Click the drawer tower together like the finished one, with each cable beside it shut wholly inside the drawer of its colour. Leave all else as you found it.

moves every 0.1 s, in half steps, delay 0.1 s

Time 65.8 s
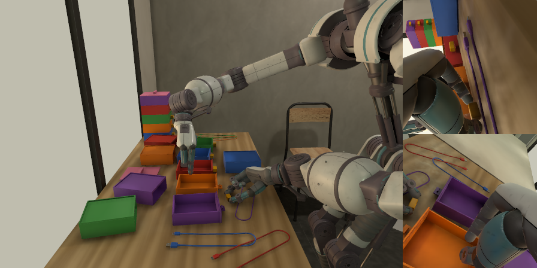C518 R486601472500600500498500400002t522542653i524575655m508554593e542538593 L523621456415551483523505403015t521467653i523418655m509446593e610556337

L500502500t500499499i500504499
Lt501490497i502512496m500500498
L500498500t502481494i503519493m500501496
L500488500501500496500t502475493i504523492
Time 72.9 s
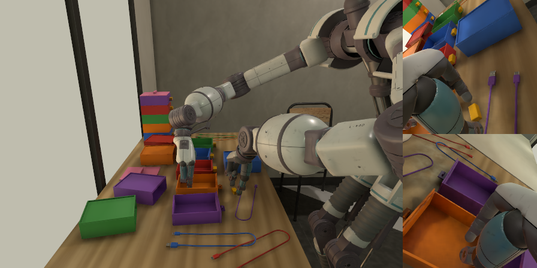C518 R485616472500600500498500400002t522542653i524575655m508554593e544545590 L528618466488599500530504405021t522471653i523413655m508446593e581533339

R498520499 Lt500496500i500505500
R499514502 Lt500496500i500505500
Ri500501500 Lt500495500i500505500
Lt500495500i500505500
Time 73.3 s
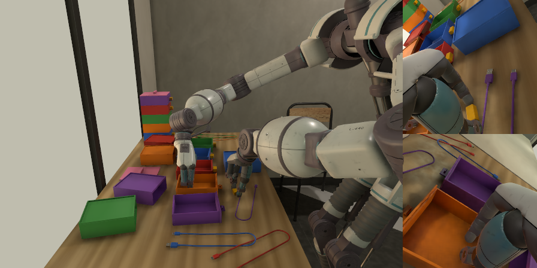C518 R485619472499600499498499400001t522542653i524574655m508554593e545547589 L529620466487599500530504405016t521469653i523420655m508446593e581534339

L497500501t501494500i501505500
R499508502 L497480501t501497499i500502499
Ri500501500 L497456501t502478494i503520493m500500498
L496434501t505461485i507537483m500501496
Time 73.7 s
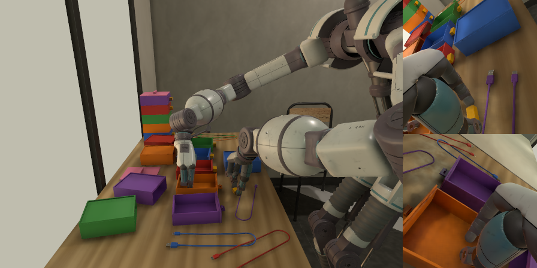C518 R485619472500600499498499400002t522542653i524574655m508554593e545547589 L529617466488599500530504405013t521467654i523422655m508445593e581533339

L489430501500504500500t507449477i510548474e490460491
Ri500502500 L470440501500514500500m500500496
Ri499502500 L447460501500524500500m500500496
L434486503501528498500t507451477m500500496
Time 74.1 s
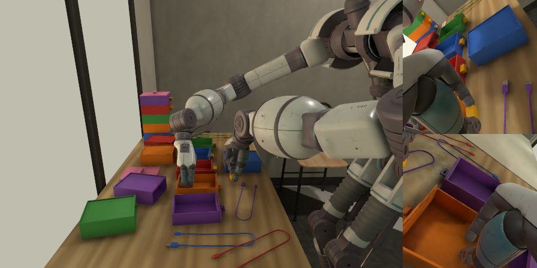C518 R485619472499600499498499400002t522542653i524575654m508554593e545547589 L525604466487599501523504403009t520464653i524424655m508446588e579526338

Rt500501500i500501500 L432502503501530498500m500500496
Rt500509498i501493498m500500498 L442508502500526500500
Rt501517495i502485495m500499496 L458506501500520500500m500500496
Rt502522492i503479492 L478504501
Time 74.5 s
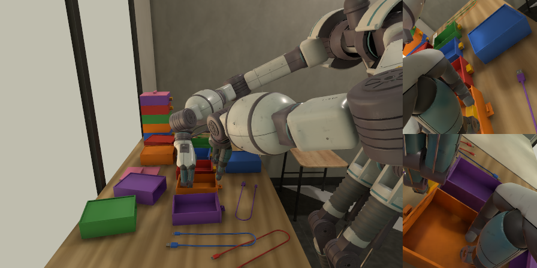C518 R485619472500600500498500400000t522546652i524571653m508554592e545547589 L512604467488599504504504400009t519464653i524423655m509446583e571523342

Rt501513495i502487496m500500496 Lt510452478m500500497
Rt499490503i498508503m500500503 L498500499m500499498
Rm500500503
hold
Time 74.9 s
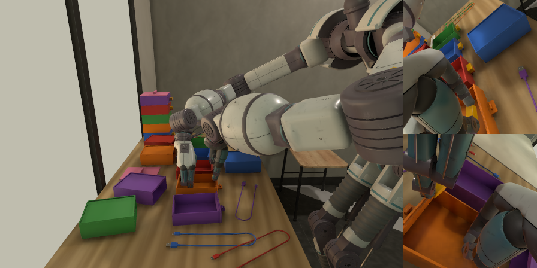C518 R485619472499600500498500400000t521548652i525568653m508554590e545547589 L510604467488599504501504400009t519464653i524423655m509445580e569524344

Rt500494501i499507502m500501502
Rt500495501i499506502
Rt500495501i499507502 L498502499
hold
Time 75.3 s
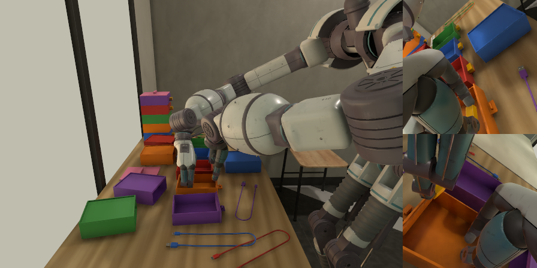C518 R485619472499600500498500400001t521542653i524572654m508554593e545547589 L510604467488599504501504400009t519464653i524423655m509445579e569524344

Ri499507501 L498502499
Rt501498500 Lt511452477m500499499
Rt501499500i499506501
L508504507500496500500
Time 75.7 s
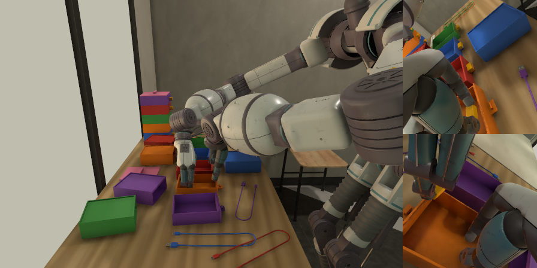C518 R485619472499600500498500400004t521540653i524575655m508555593e545547589 L510605467488599504501504400010t520464653i524423655m509444579e569524344

Rt501500500 L523508518500488500500
L532516525500484500500
Rt500501500 L528524524500486500500e499512504
L515532518500490500500e496514507
